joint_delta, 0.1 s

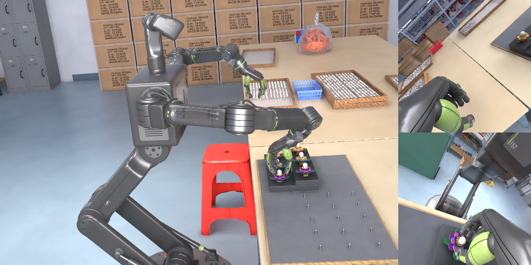R joints 91 23 -106 69 -52 95 56, 454 -131 73, 0 0 -100, -97 26 0, 25, tips 15 27 125, 21 67 125, 4 67 125, -13 67 122, -27 69 109. L joints 82 102 -70 132 81 -66 31, 357 384 201, -1 0 -100, -100 5 1, 25, tips 15 -27 125, 21 -66 125, 4 -67 125, -13 -67 122, -28 -69 109. Torso joints 348. Base. Camera 447 -1673 815, -16 92 -35, 99 14 -9

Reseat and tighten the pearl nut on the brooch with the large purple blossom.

R504445489482437580338499t500500500i500500500m500500500r500500500l500499500 L500500500501500500501501t500500500i500500500m500500500r500500500l500500500 B500500500
